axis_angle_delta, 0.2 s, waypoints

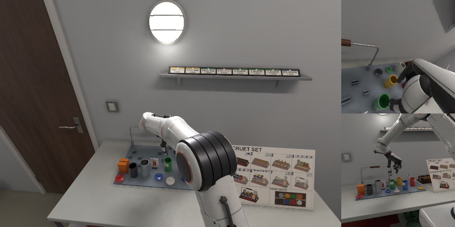R 689 209 159, -1 -2 -100, 61 -79 1, 37, tips 21 26 177, 22 106 178, 9 62 106, -14 57 94, -30 55 84. Base. Camera 33 165 785, 87 7 -49, 8 -100 0

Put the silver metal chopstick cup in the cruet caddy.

position: -0.8 5.2 0.6; rotation: 0.20 0.02 0.98 3.6; gripper: 3.7; thumb: 0.0 0.0 0.0; index: 0.0 0.0 0.0; middle: 0.1 0.0 0.0; ring: 0.0 0.0 0.0; little: 0.0 0.0 0.0
base: 0.0 0.0 0.0
